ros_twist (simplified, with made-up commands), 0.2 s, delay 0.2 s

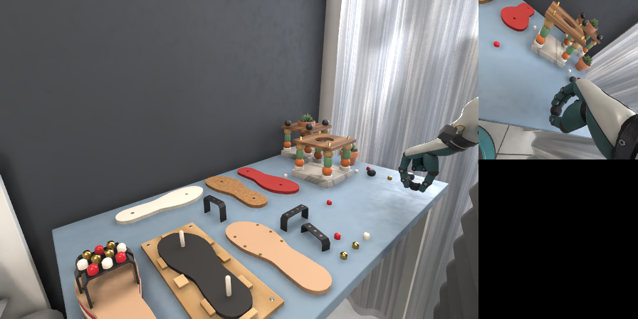R 207 -353 43, 0 0 -100, 86 -51 0, 18, tips 15 27 124, 24 59 125, 6 62 125, -10 40 61, -21 40 55. Base. Camera 234 409 346, 55 -77 -33, -82 -57 -4

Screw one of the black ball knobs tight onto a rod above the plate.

twist: {linear: {x: 0.201, y: 0.016, z: 0.137}, angular: {x: 0.00, y: 0.01, z: 0.59}}
gripper: {position: 0.004}
thumb: {thumb_x: -0.001, thumb_y: 0.005, thumb_z: -0.003}
index: {index_x: -0.002, index_y: 0.005, index_z: 0.003}
middle: {middle_x: 0.000, middle_y: 0.000, middle_z: 0.000}
ring: {ring_x: 0.000, ring_y: 0.000, ring_z: -0.005}
little: {little_x: 0.000, little_y: 0.000, little_z: 0.000}
cmd_vel: {linear: {x: 0.000, y: 0.000}, angular: {z: 0.00}}
